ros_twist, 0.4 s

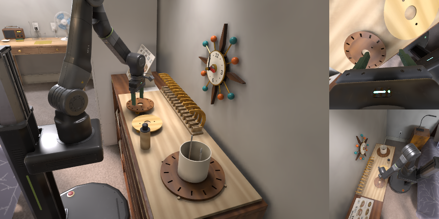R 389 178 121, 0 -1 -100, -61 -79 1, 86. Base. Camera 196 -855 655, 28 82 -49, 95 -31 4

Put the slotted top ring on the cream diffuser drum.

twist: {linear: {x: -0.007, y: 0.082, z: -0.077}, angular: {x: 0.00, y: 0.00, z: 0.01}}
gripper: {position: 0.086}
cmd_vel: {linear: {x: 0.000, y: 0.000}, angular: {z: 0.000}}
